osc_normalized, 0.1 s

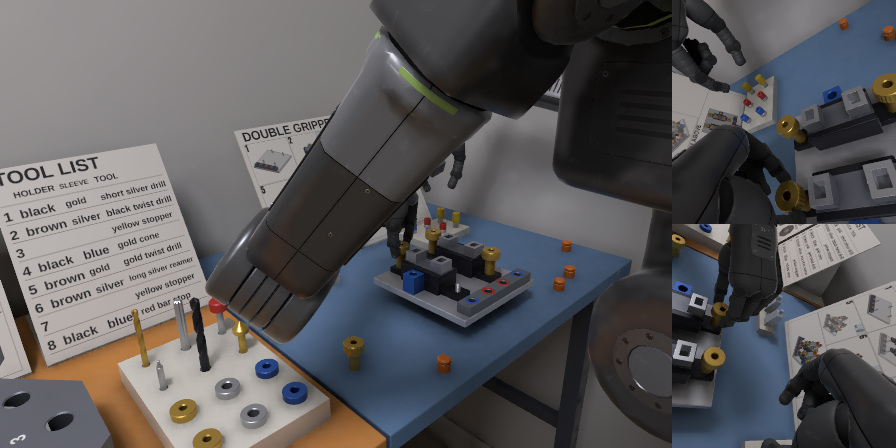R 536 -137 152, 0 0 -100, 25 97 0, 21, tips 15 22 124, 15 73 125, 6 44 74, -10 40 66, -22 39 60. L 445 17 92, 0 0 -100, -53 85 0, 15, tips 15 -26 125, 16 -67 126, 7 -43 74, -10 -40 66, -22 -39 59. Base. Camera -187 456 425, 84 -42 -36, -46 -88 -4

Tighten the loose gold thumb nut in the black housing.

[0.000, 0.000, 0.000, 0.000, 0.000, 0.000, 0.56, 0.000, 0.000, 0.000, 0.000, 0.000, 0.000, 0.000, 0.000, 0.000, 0.000, 0.000, 0.000, 0.000, 0.000, 0.000, 0.000, 0.000, 0.000, 0.000, 0.000, 0.000, 1.00, 0.000, 0.019, -0.005, 0.000, 0.000, 0.000, 0.000, 0.000, 0.000, 0.000, 0.000, 0.000, 0.000, 0.000, 0.000, 0.000, 0.000, 0.000]
